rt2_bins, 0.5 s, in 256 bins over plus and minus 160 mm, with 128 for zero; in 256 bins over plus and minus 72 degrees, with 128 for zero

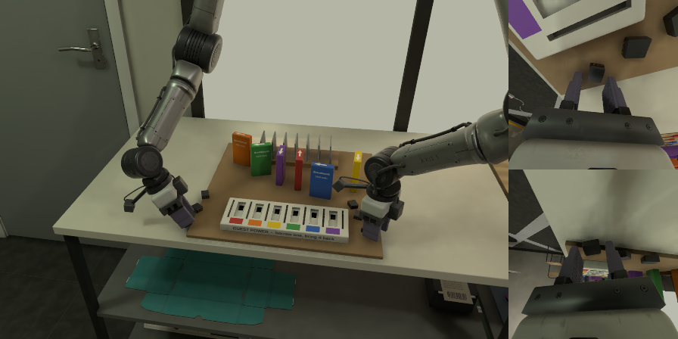R 314 -212 30, -25 43 -87, -70 -70 -15, 38. L 98 192 30, 0 0 -100, -100 8 0, 36. Base. Camera 887 405 692, -69 -49 -54, -57 82 -1

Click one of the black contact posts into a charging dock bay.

0 128 130 124 128 128 128 254 128 128 124 128 128 128 255 128 128 128
